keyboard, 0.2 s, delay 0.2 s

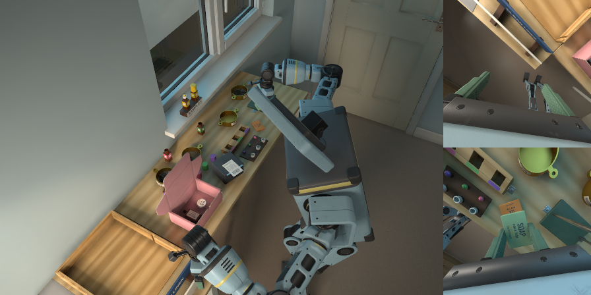R 144 1368 1526, -10 99 -5, -34 1 94, 45. L -137 1247 552, 0 100 0, 6 0 100, 110. Base. Camera 2362, -4 75 67, 100 6 0

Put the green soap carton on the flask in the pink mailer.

R> a25 r3 s41 e3 x3
